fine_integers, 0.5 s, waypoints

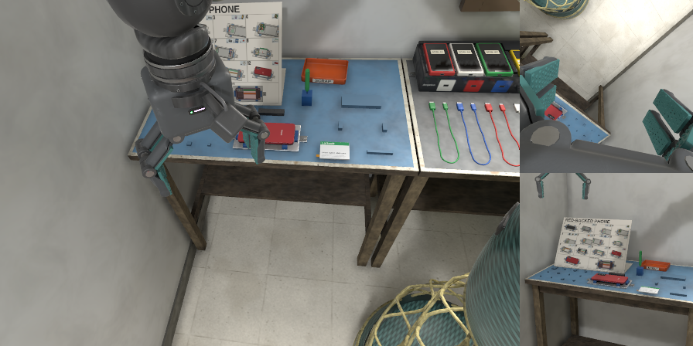R 528 301 1241, 0 5 -100, 40 92 5, 112. Base. Camera 271 425 1585, 46 -37 -81, -72 -69 -9
52832,30056,124114,-6358,-30662,-798,11192,0,0,0

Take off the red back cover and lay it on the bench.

64193,22487,117897,-15581,-26886,-1279,11194,21,0,-2
